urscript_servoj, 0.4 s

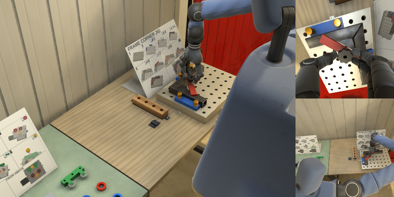R joints 97 72 -110 114 -77 -4 149, 611 -508 137, 0 0 -100, 96 -30 0, 41, tips 0 -33 176, 15 31 178, -15 32 178. Torso joints 822. Base. Camera -215 821 1238, 50 -60 -63, -76 -64 0
servoj([1.6956, 1.2520, -1.9255, 1.9886, -1.3373, -0.0637, 2.5937])
rq_move(186)
set_thumb([0.000, -0.033, 0.176])
set_index([0.015, 0.031, 0.178])
set_middle([-0.015, 0.032, 0.178])
set_torso([0.822])
set_base([0.000, 0.000, 0.0000])

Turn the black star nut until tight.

servoj([1.7026, 1.2503, -1.9364, 1.9891, -1.3337, -0.0680, 1.8759])
rq_move(165)
set_thumb([0.000, -0.040, 0.176])
set_index([0.015, 0.038, 0.178])
set_middle([-0.015, 0.038, 0.178])
set_base([0.000, 0.000, -0.0003])
